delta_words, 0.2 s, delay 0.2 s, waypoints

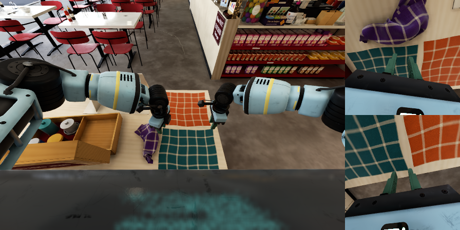R 209 546 374, -1 100 0, 1 0 100, 30. L -54 523 332, 0 100 1, 38 -1 93, 30. Base. Head 0 52. Camera 621, 0 78 62, 100 0 0

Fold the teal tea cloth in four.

R right 0 L right 12 down 17 away 31 ccw 15 tipright 1 B500500500 E499500
